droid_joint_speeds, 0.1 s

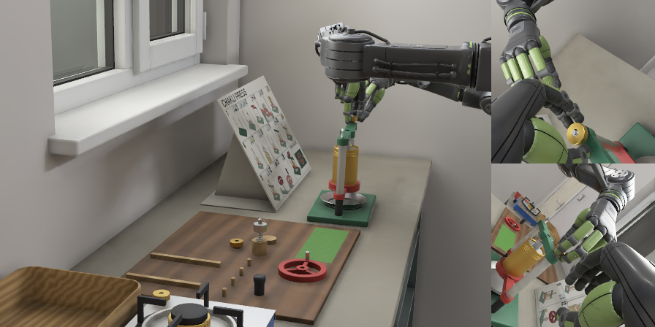R joints 53 31 -32 64 116 -84 -85, 553 -133 207, 11 59 -80, -15 80 58, 30, tips 15 25 124, 21 69 125, 4 70 125, -12 70 122, -28 72 109. L joints 90 21 -89 79 106 -57 -29, 520 -27 218, 1 -1 -100, -15 99 -1, 27, tips 15 -23 124, 24 -65 126, 7 -66 125, -10 -43 56, -22 -42 51. Torso joints 408. Base. Camera -394 1657 588, 57 -78 -25, -80 -60 2

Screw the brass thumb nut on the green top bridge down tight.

[0.03, 0.00, 0.00, 0.02, 0.00, 0.00, 0.04, 0.68, 0.000, 0.000, 0.000, 0.000, 0.000, 0.000, 0.000, 0.000, 0.000, 0.000, 0.000, 0.000, 0.000, 0.000, 0.000, 0.57, 0.10, -0.73, 0.66, -1.00, 0.63, 2.46, 0.71, 0.000, 0.000, 0.000, 0.000, 0.000, 0.000, 0.000, 0.000, 0.000, 0.000, 0.001, 0.017, 0.000, 0.006, 0.016, -0.018, 0.000, 0.000, 0.00]
